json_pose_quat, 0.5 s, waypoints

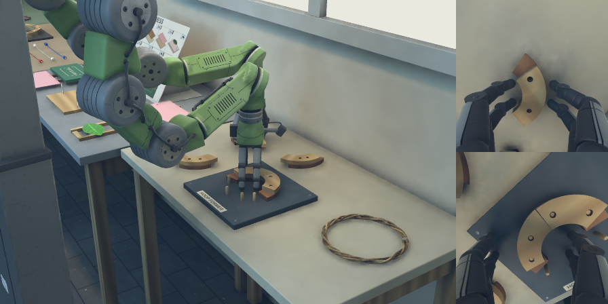R 452 -132 35, 0 0 -100, -66 -75 0, 119, tips 19 -68 148, 18 66 149, -18 67 149, -18 -68 149. L 613 70 22, 1 0 -100, 96 28 1, 55, tips 18 36 147, 18 -35 147, -18 -35 147, -18 35 147. Base. Camera -390 -1194 721, 53 73 -42, 81 -59 -2
{"right": {"position": [0.452, -0.132, 0.035], "rotation": [0.000, 0.936, -0.351, -0.002], "gripper": 0.119, "thumb": [0.019, -0.068, 0.148], "index": [0.018, 0.066, 0.149], "middle": [-0.018, 0.067, 0.149], "ring": [-0.018, -0.068, 0.149]}, "left": {"position": [0.613, 0.070, 0.022], "rotation": [0.003, 0.601, 0.799, 0.002], "gripper": 0.055, "thumb": [0.018, 0.036, 0.147], "index": [0.018, -0.035, 0.147], "middle": [-0.018, -0.035, 0.147], "ring": [-0.018, 0.035, 0.147]}, "base": [0.000, 0.000, 0.000]}

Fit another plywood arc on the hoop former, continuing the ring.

{"right": {"position": [0.451, -0.132, 0.035], "gripper": 0.126, "thumb": [0.019, -0.075, 0.147], "index": [0.018, 0.074, 0.147], "middle": [-0.018, 0.074, 0.146], "ring": [-0.018, -0.073, 0.147]}, "left": {"position": [0.613, 0.070, 0.023], "gripper": 0.045, "thumb": [0.018, 0.029, 0.147], "index": [0.018, -0.028, 0.147], "middle": [-0.018, -0.028, 0.147], "ring": [-0.018, 0.028, 0.147]}}
